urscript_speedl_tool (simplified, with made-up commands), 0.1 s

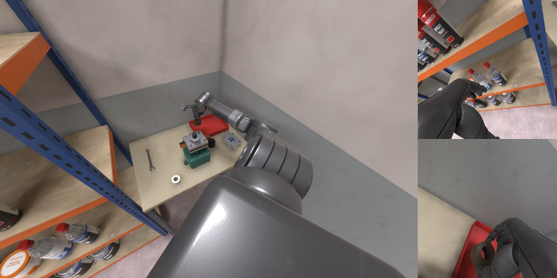R -73 563 675, 0 100 -1, -36 1 93, 26, tips 14 17 124, 16 73 125, 6 45 63, -10 43 56, -22 41 51. L -394 571 -70, 0 100 0, 80 0 -60, 96, tips 15 12 123, 21 -106 124, 4 -106 125, -13 -107 122, -28 -104 102. Base. Head -58 47. Camera 714, 0 74 68, 100 0 0

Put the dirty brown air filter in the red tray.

right: speedl(in_tool([-0.076, 0.085, 0.167, 0.01, 0.00, 0.36]), a=5)
right: rq_move(225)
right: set_thumb([0.000, 0.000, 0.000])
right: set_index([0.000, 0.000, 0.000])
right: set_middle([0.000, 0.000, 0.000])
right: set_ring([0.000, 0.000, 0.000])
right: set_little([0.000, 0.000, 0.000])
left: speedl(in_tool([-0.001, -0.003, 0.002, 0.00, 0.00, 0.00]), a=5)
left: rq_move(0)
left: set_thumb([0.000, 0.000, 0.000])
left: set_index([0.000, 0.000, 0.000])
left: set_middle([0.000, 0.000, 0.000])
left: set_ring([0.000, 0.000, 0.000])
left: set_little([0.000, 0.000, 0.000])
set_base([0.000, 0.000, 0.00])
set_head([0.00, 0.00])
